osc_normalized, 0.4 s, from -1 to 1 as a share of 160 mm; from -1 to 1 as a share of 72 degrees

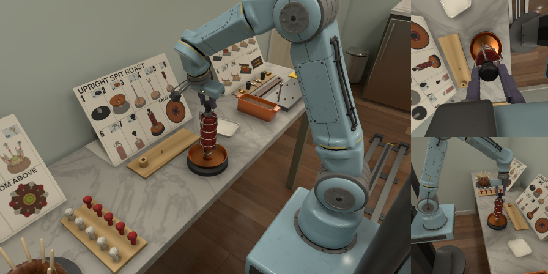R 516 -37 250, 0 -27 -96, -100 2 0, 30. Base. Camera 5 611 722, 49 -63 -60, -78 -62 1

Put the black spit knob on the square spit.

[-0.027, -0.071, -0.001, 0.001, 0.004, -0.698, 1.00, 0.000, 0.000, 0.000]
